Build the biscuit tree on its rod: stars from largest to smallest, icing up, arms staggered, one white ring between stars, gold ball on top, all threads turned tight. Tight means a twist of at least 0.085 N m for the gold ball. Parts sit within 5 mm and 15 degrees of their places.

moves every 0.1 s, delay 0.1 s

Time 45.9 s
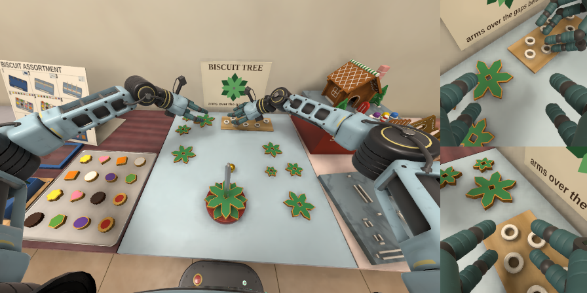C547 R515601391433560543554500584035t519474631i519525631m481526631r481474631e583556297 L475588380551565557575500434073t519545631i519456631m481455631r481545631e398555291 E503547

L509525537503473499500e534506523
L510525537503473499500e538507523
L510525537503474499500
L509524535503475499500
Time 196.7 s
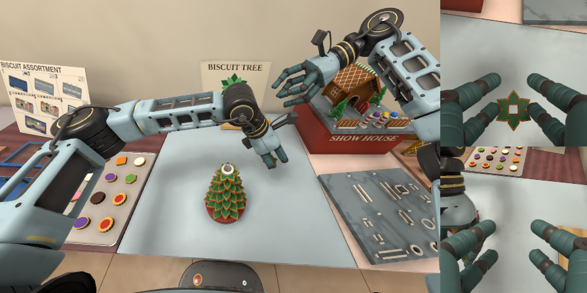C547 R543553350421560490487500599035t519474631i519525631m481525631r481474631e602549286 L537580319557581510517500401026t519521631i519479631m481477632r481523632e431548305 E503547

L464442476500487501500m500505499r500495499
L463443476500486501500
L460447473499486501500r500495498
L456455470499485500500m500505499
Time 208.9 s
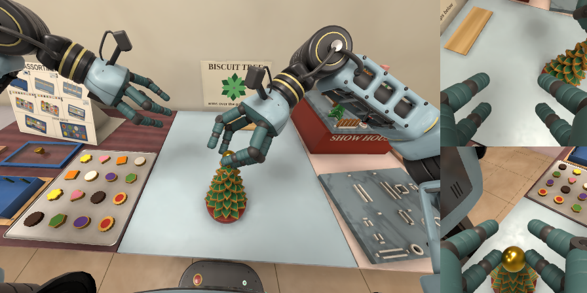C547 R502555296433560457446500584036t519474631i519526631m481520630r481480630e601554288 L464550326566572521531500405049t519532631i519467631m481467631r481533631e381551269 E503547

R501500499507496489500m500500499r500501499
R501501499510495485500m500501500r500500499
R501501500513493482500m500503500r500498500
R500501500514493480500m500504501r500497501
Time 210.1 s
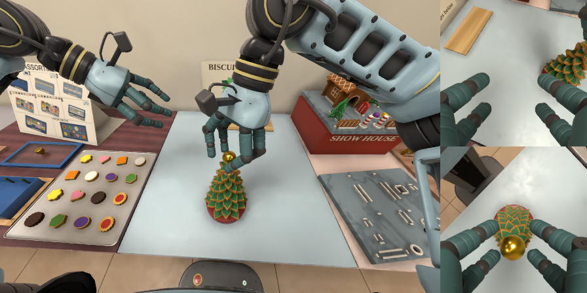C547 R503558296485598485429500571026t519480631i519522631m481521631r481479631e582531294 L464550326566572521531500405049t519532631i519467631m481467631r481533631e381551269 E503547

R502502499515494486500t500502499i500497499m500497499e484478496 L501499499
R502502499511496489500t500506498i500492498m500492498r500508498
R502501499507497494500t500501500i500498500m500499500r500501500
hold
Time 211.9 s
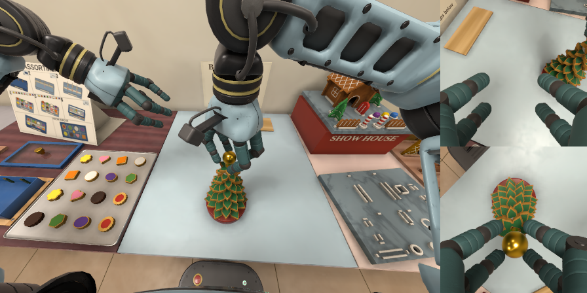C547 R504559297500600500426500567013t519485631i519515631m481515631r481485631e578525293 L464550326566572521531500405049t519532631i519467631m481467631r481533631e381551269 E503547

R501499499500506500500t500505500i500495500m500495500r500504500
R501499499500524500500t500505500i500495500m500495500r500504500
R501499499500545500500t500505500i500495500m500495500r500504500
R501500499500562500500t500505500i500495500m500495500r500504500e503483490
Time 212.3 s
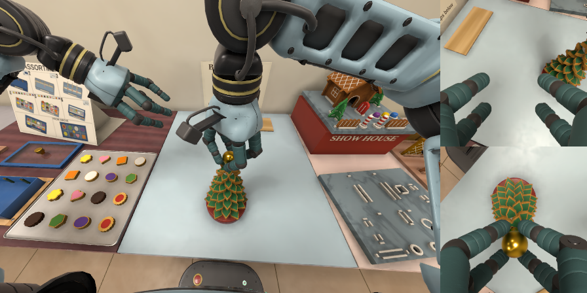C547 R504559297500600499441500581003t519491631i519510631m481510631r481489631e578523291 L464550326566572521531500405049t519532631i519467631m481467631r481533631e381551269 E503547

R501499498500571500500t500505500i500495500m500494500r500504500
R501500498500574500500i500495500r500504501
R502500498500576500500r500505500e502480485
R502500499500576500500t500505498i500494497m500493497r500504498
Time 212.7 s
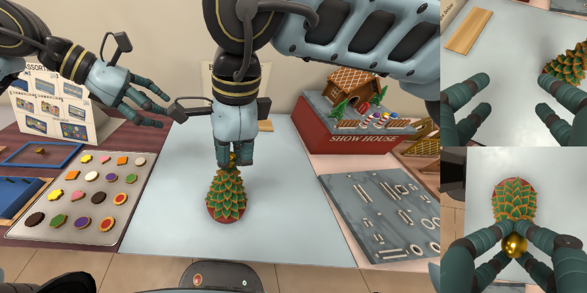C547 R504559297500600500504500600000t519493632i519508632m481508632r481492632e579517288 L464551326566572521531500405049t519532631i519467631m481467631r481533631e381551269 E503547

R502500499500576500500t500509496i500488494m500487494r500510495
R502499499500576500500t500512494i500482491m500481491r500515492e500479483
R502499498500576500500t500515493i500478489m500478488r500519490
R502499498500576500500
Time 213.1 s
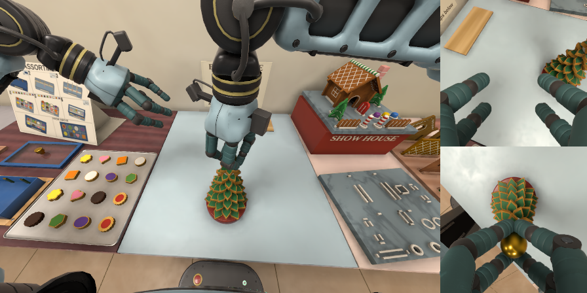C547 R505559297500600499582500558000t519495631i519506631m481505631r481494631e580511282 L464550326566572521531500405049t519532631i519467631m481467631r481533631e381551269 E503547

R501499498500576500500t499514493e496478480
R501498498500576500500t499512493i500482490m500482490r500516491
R501498498500576500500t499512494r500515492
R501498498500576500500t499513493i500481489m500481489r500517490
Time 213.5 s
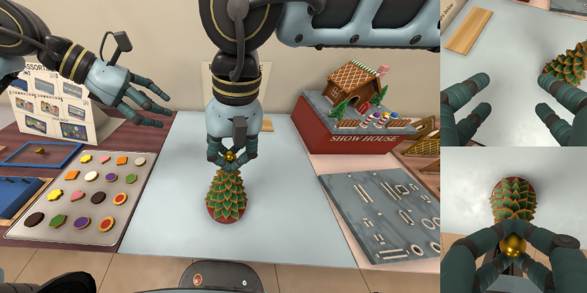C547 R504559297500600499598500480000t519495631i519506631m481505631r481494631e579504276 L464550326566572521531500405049t519532631i519467631m481467631r481533631e381551269 E503547

R501499498500576500500t499514493i500480489m500480489r500518490e491479477
R501499498500576499500
R501498498500576499500
R501498498500576500500
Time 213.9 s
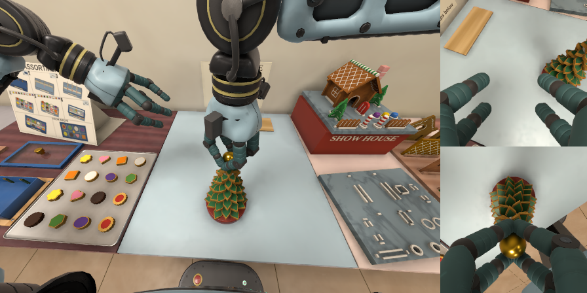C547 R504559297500600499553499415000t519495631i519506631m481505631r481494631e576498269 L464550326566572521531500405049t519532631i519467631m481467631r481533631e381551269 E503547

R501498499501576500500e494491487
R502498499501576500500e496495493
R502498499500576500500e499499499
R502498498500576500500e499500500
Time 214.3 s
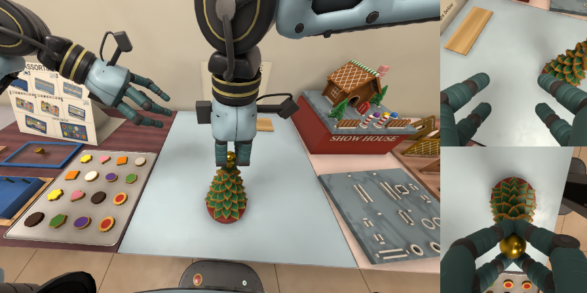C547 R504559297500600500475500403000t519495631i519506631m481505631r481494631e574495265 L464550326566572521531500405049t519532631i519467631m481467631r481533631e381551269 E503547

R502498498500576500500e500500501
R502498498500576500500e499500501
R502498498500573500500e498498498
R502498498500554500500
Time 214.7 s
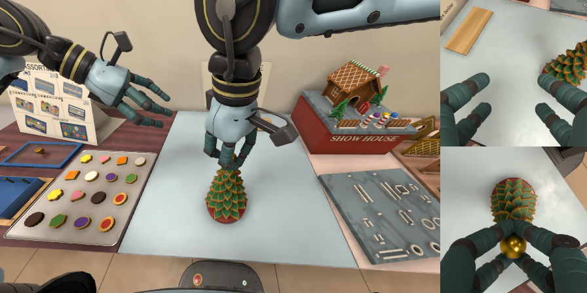C547 R504559297500600500413500451000t519495631i519506631m481505631r481494631e574495265 L464551326566572521531500405049t519532631i519467631m481467631r481533631e381551269 E503547

R502498498500532500500
hold
hold
hold
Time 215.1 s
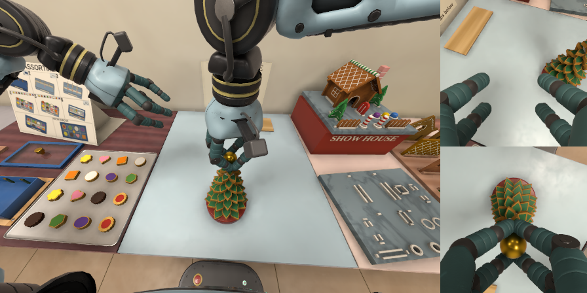C547 R505559297500600500403500477000t519495631i519506631m481505631r481494631e574495264 L464551326566572521531500405049t519532631i519467631m481467631r481533631e381551269 E503547

hold
R501498498500497500500
R501498498500494500500t500507496i500487493m500488493r500511494
R501498498500494500500t500496499i500501498m500502498r500498499
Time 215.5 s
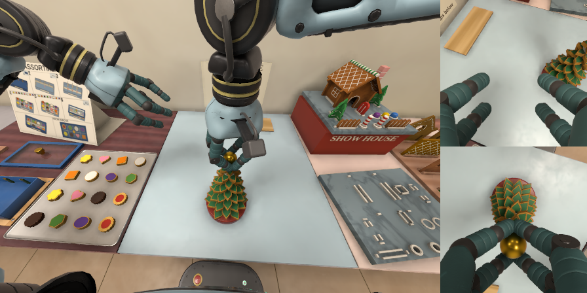C547 R504559297500600500403500475000t519494631i519506631m481505631r481493631e574495264 L464551326566572521531500405049t519532631i519467631m481467631r481533631e381551269 E503547

Rt499488500i500511500m500512500r500489501
Rt499488500i500512500m500513500r500488501
R501498498500495500500t500491500i500511500m500513500r500488500
R501500499500477500500i500505500m500507500r500495500
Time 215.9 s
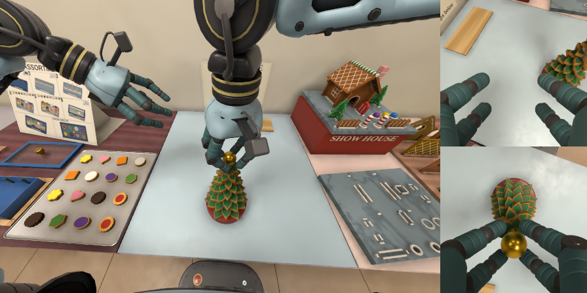C547 R504559297500600500404500472018t519483631i519517631m481517631r481483631e574495265 L464550326566572521531500405049t519532631i519467631m481467631r481533631e381551269 E503547

R501500500500457500500t500499500m500502500r500499500
R501500500500440500500m500499500
R501499499500432501500
R501499499500429501500
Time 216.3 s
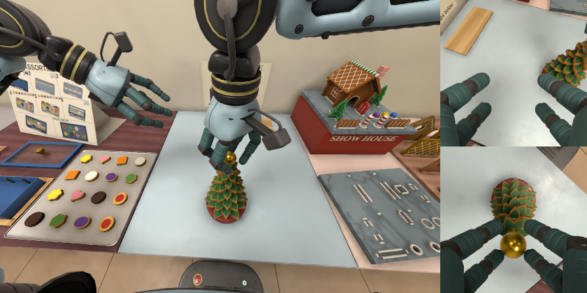C547 R504559297500600500438500421020t519482631i519518631m481519631r481482631e576499271 L464551326566572521531500405049t519532631i519467631m481467631r481533631e381551269 E503547

R501499499500428500500e508519521
R501499499501428500500
R501500499501428500500
R501500499500428500500
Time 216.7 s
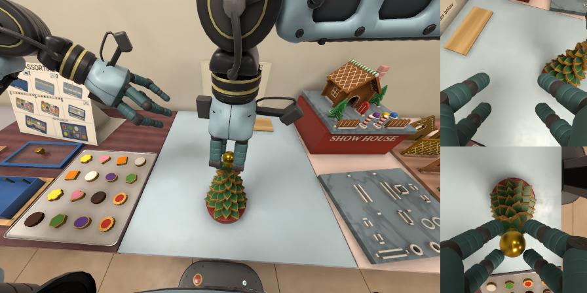C547 R504559297500600500511500401020t519482631i519518631m481518631r481482631e579505277 L464550326566572521531500405049t519532631i519467631m481467631r481533631e381551269 E503547

R501500499500428500500
R501499499500428500500e502519518
R501499499500428500500
R502499499500427500500
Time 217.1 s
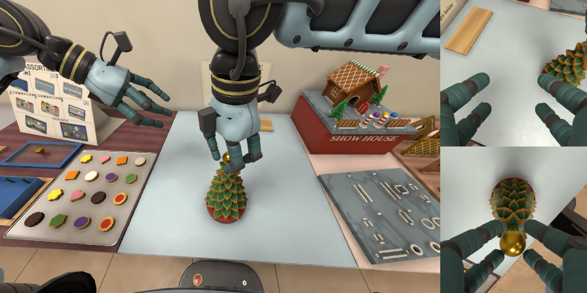C547 R504559297500600500571500429020t519482631i519518631m481518631r481482631e579511283 L464551326566572521531500405049t519532631i519467631m481467631r481533631e381551269 E503547

R501500499500427500500
R501500499500427501500e500520514
R501500499500428501500
R501499499500428500500
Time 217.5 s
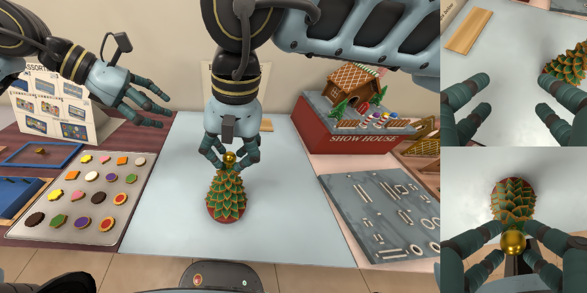C547 R504559297500600500600500509020t519482631i519518631m481518631r481482631e579518288 L464550326566572521531500405049t519532631i519467631m481467631r481533631e381551269 E503547

R501499499500428500500
R501499499500428500500e497516510
R501500499500427500500e499508505
R501500499500427500500e501501500
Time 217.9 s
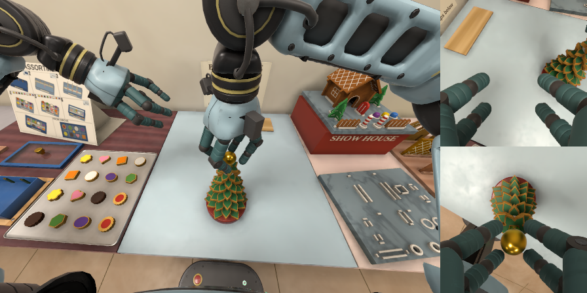C547 R504558297500600500572500570020t519482631i519518631m481518631r481482631e578522291 L464550326566572521531500405049t519532631i519467631m481467631r481533631e381551269 E503547

R501499499500427500500e501500500
R501499499500428500500e501499499
R501499499500428501500e501501501
R501499499500428501500e501500500
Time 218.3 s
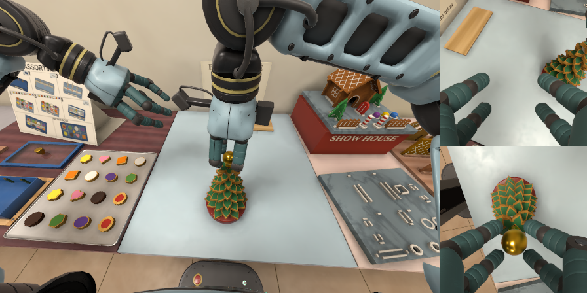C547 R504558297500600500502500600020t519482631i519518631m481518631r481482631e578522291 L464550326566572521531500405049t519532631i519467631m481467631r481533631e381551269 E503547

R501499499500427500500e500502501
R501500499500427500500
R501500499500431500500t500504500i500495500m500495500r500505500e497511507
R501500499500452500500
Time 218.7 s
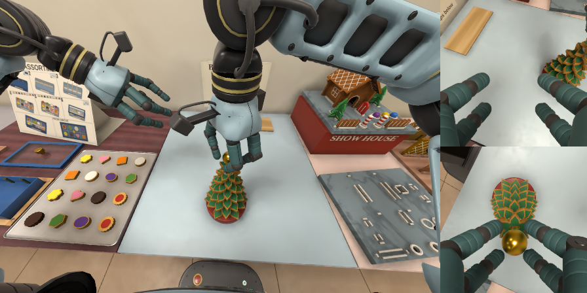C547 R504558297500600500432500573019t519483631i519517631m481517631r481483631e578524292 L464550326566572521531500405049t519532631i519467631m481467631r481533631e381551269 E503547

R501499499500475500500t500504500i500495500m500495500r500505500
R501499498500492500500t500504500i500495500m500495500r500505500
R501499498500503500500t500504500i500495500m500495500r500505500
R501500499500523500500t500504500i500495500m500495500r500505500
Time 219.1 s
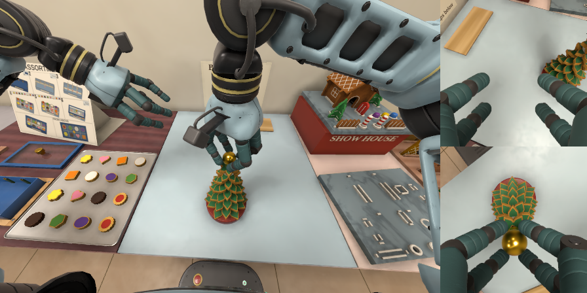C547 R504558297500600500418500557007t519488631i519511631m481512631r481489631e578525293 L464551326566572521531500405049t519532631i519467631m481467631r481533631e381551269 E503547

R501500499500546500500t500504500i500495500m500495500r500505500
R501500499500563500500t500504500i500495500m500494500r500506500e504484489
R502500498500572500500t500505500i500495500m500499499
R502500498500575500500t500502499i500495498m500493497r500506497
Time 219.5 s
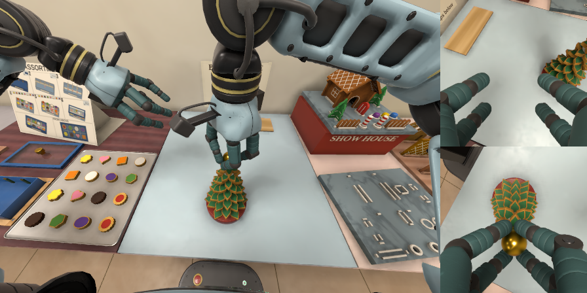C547 R504558297500600499470501595000t519492631i519508632m481511632r481492632e578521290 L464550326566572521531500405049t519532631i519467631m481467631r481533631e381551269 E503547

R501500499500577500500t500506496i500488493m500486493r500512493e503480486
R501500499500577500500t500513494i500479489m500477489r500521489
R502499499501578500500t500513494i500480489m500478489r500520489
R502499498501577500500e501478483
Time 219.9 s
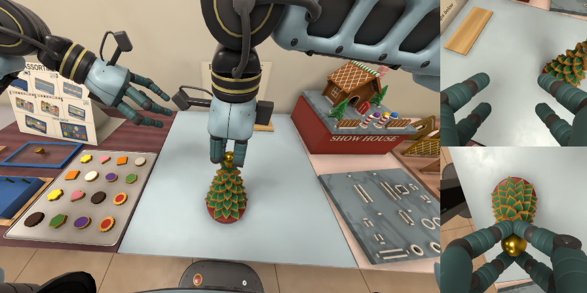C547 R504558297500600500550500587000t519495630i519506631m481506631r481495631e579515286 L464550326566572521531500405049t519532631i519467631m481467631r481533631e381551269 E503547

R502499498501577500500r500519490
R502499498500577500500
R502500498500578500500e497479480
R502500498500578500500
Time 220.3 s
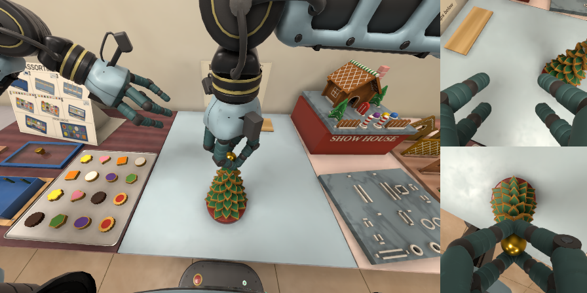C547 R504558297500600500595500532000t519495630i519506631m481506631r481495631e579508280 L464551326566572521531500405049t519532631i519467631m481467631r481533631e381551269 E503547

R501500498500577500500
R502500498500577500500e493478478
R502500498500577500500
R501500498500577500500
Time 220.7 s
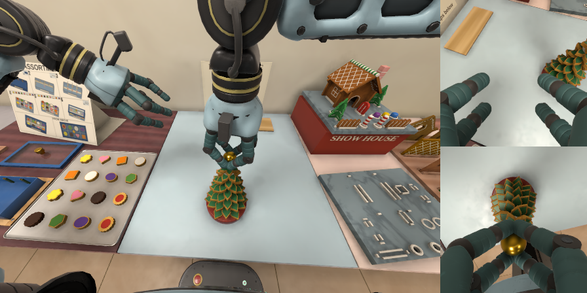C547 R504558297500600500582500443000t519495630i519506631m481506631r481494631e578502273 L464551326566572521531500405049t519532631i519467631m481467631r481533631e381551269 E503547

R501500498500577500500e488479474
R501500498500577500500e489484478
R502500498500578499500e491488484
R502500498500578499500e495495493
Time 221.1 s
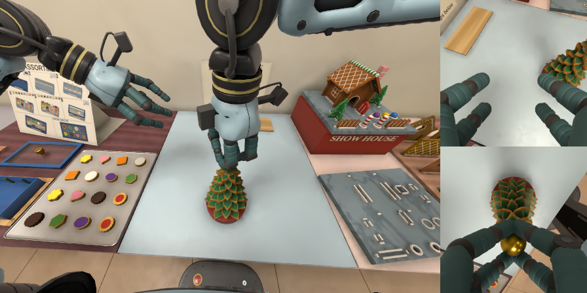C547 R504558297500600500524500403000t519495630i519506631m481506631r481494631e575496266 L464550326566572521531500405049t519532631i519467631m481467631r481533631e381551269 E503547

R502500498500577499500e497498497
R502500498500577500500e499500500
R502500498500577500500e499500500
R502500498500577500500e500500502
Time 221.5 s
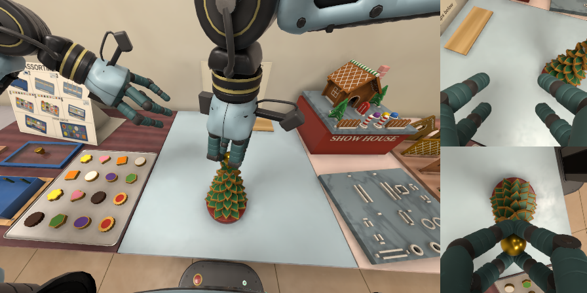C547 R505558297500600500436500423000t519495630i519506631m481506631r481495631e575495265 L464550326566572521531500405049t519532631i519467631m481467631r481533631e381551269 E503547

R502500498500577500500e497498498
R501500498500577500500
R501500498500574500500
R501500498500554500500
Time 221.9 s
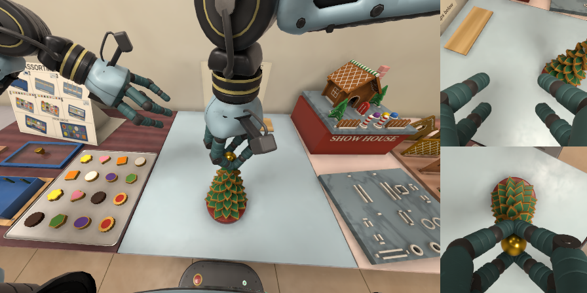C547 R504558297500600500400500493000t519495630i519506631m481506631r481495631e573494263 L464550326566572521531500405049t519532631i519467631m481467631r481533631e381551269 E503547

R501500498500532500500
hold
hold
hold
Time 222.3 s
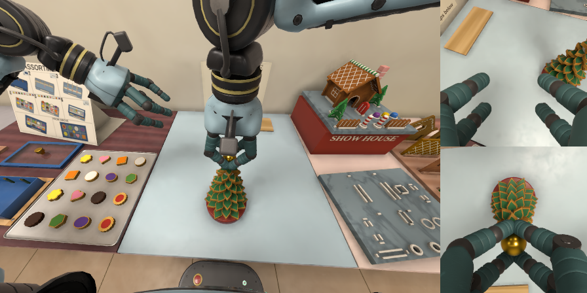C547 R504558297500600500401500512000t519495630i519506631m481506631r481495631e571492260 L464550326566572521531500405049t519532631i519467631m481467631r481533631e381551269 E503547

hold
R502500498500497500500t500510495i500481490m500481490
R502500498500494500500t500505497i500488493m500488493r500512493
Rt499495500i500502498m500501498r500498498
Rt499488501i500511500m500511500r500489500
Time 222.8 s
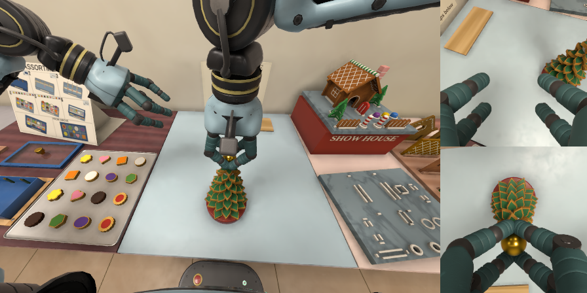C547 R505558297500600500400500508000t519494630i519507630m481507630r481494630e572492261 L464550326566572521531500405049t519532631i519467631m481467631r481533631e381551269 E503547

Ri500512501m500512501r500487501
R501499498500495500500t500490501i500513501m500513501r500487501
R500500498500477500500t500496501i500507501m500509501r500493501
R500500499500455500500t500499500i500502500m500502500r500498500
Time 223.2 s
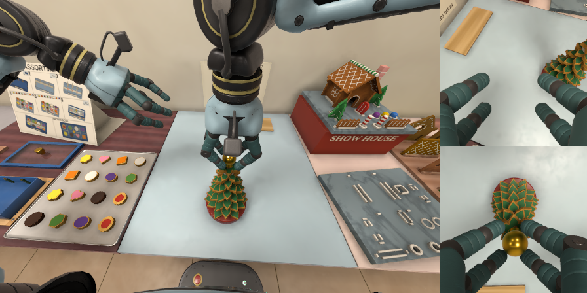C547 R505558297500600500400500501022t518481631i519519631m481520631r481481631e572493262 L464550326566572521531500405049t519532631i519467631m481467631r481533631e381551269 E503547

R501500499500437500500i500499500m500499500r500501500
R501500500500429500500m500498500
R501499499500426500500
R501499499500425500500e510520525
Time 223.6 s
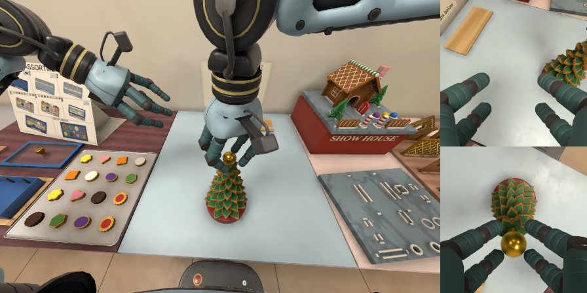C547 R504558297500600500423500436021t518482631i519518631m481519631r481482631e576498269 L464550326566572521531500405049t519532631i519467631m481467631r481533631e381551269 E503547

R501499499500424500500
R501500499500424500500
R501500499500424500500
R501500499500424500500e505520521
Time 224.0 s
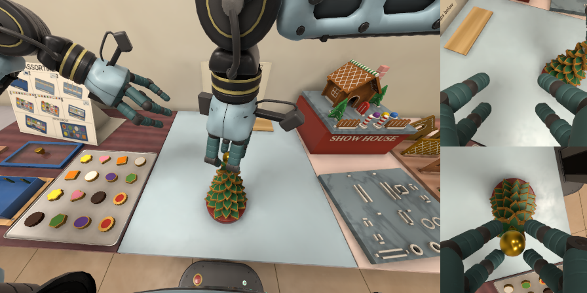C547 R504558297500600500483500401020t518482631i519518631m481518631r481482631e578505277 L464550326566572521531500405049t519532631i519467631m481467631r481533631e381551269 E503547

R501500499500424500500
R501500499500424500500
R501500499500424500500
R501500499500424500500e501521517
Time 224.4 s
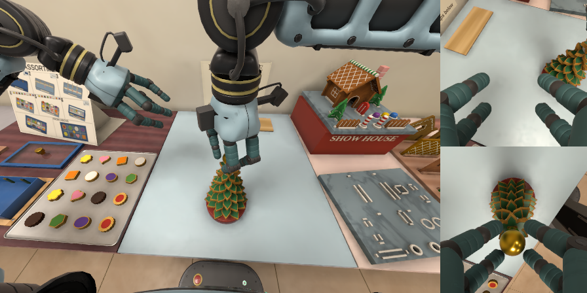C547 R504559297500600500560500420020t518482631i519518631m481518631r481482631e579511283 L464551326566572521531500405049t519532631i519467631m481467631r481533631e381551269 E503547

R501499499500424500500
R501500499500424500500
R501500499500424500500
R501500499500424500500e498519513
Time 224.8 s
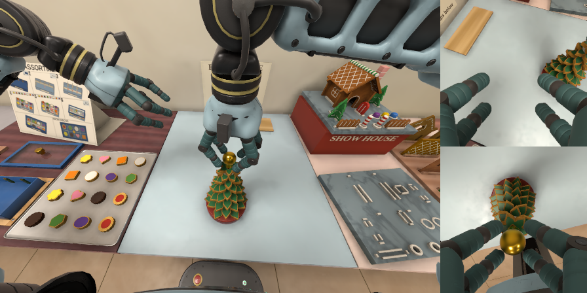C547 R504558297500600500600500500020t518482631i519518631m481518631r481482631e579518288 L464550326566572521531500405049t519532631i519467631m481467631r481533631e381551269 E503547

R501500499500424500500
R501500499500424500500e499513508
R501500498500424500500e499509506
R501499499500424500500e500504502
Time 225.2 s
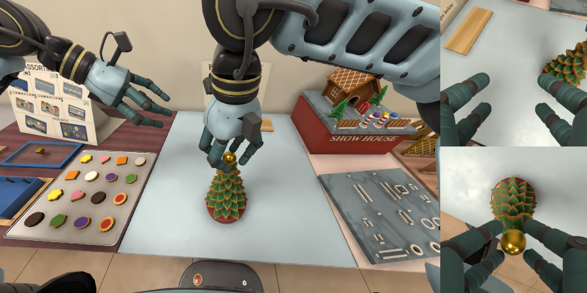C547 R504558297500600500569500573020t518482631i519518631m481518631r481482631e578522291 L464550326566572521531500405049t519532631i519467631m481467631r481533631e381551269 E503547

R501499499500423500500e500503502
R501499499500423500500e500502501
R501500499500423500500e500502501
R501500499500424500500e501499499
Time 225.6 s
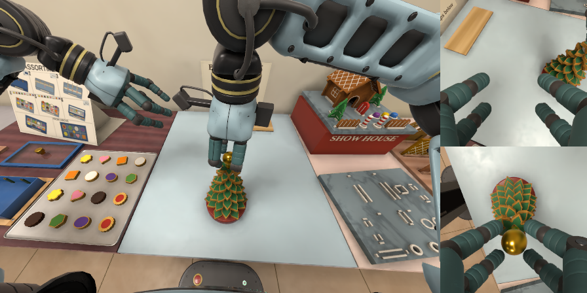C547 R504558297500600500494500600020t518482631i519518631m481518631r481482631e578523291 L464551326566572521531500405049t519532631i519467631m481467631r481533631e381551269 E503547

R501500499500424500500e500502501
R501499499500428500500t500504500i500495500m500495500r500505500
R501500499500449500500
R501500499500474500500t500504500m500495500r500505500
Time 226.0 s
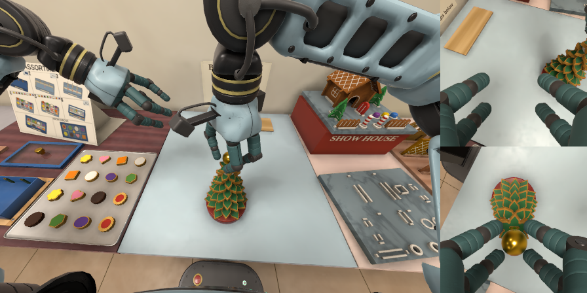C547 R504558297500600500432500573016t518484631i519516631m481516631r481484631e578524292 L464550326566572521531500405049t519532631i519467631m481467631r481533631e381551269 E503547

R501500499t500504500i500495500m500495500r500505500
R501499498500502500500t500504500m500495500r500505500
R501499498500523500500t500504500i500495500m500495500r500505500
R501499499500546500500t500504500i500495500m500499500r500505500e503487492
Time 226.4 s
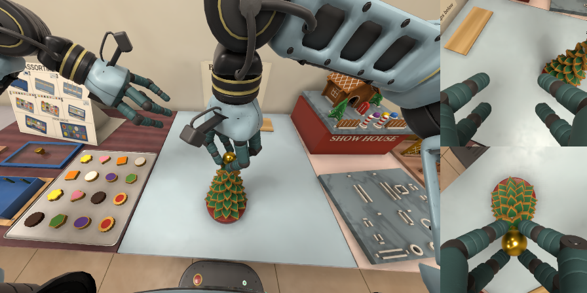C547 R504558297500600500423500564007t518489631i519511631m481511631r481490631e578524292 L464550326566572521531500405049t519532631i519467631m481467631r481533631e381551269 E503547

R501500499500564500500t500504500i500498500r500499500
R502500498500572500500t500505500i500501500r500499500
R501500499500575500500t500505500e504480486
R502500499500577500500t500504498i500491497m500491497r500509497
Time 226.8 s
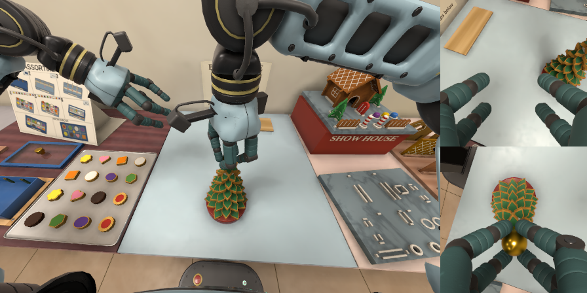C547 R504558297500600500487500599002t519493632i519511631m481512632r481490631e579519289 L464550326566572521531500405049t519532631i519467631m481467631r481533631e381551269 E503547

R502500499500577500500t500508495i500482493m500483493r500517493
R502500499500578500500t500512493i500478489m500478489r500521489e502479483
R502500499500577500500r500519490
R502499498501577500500
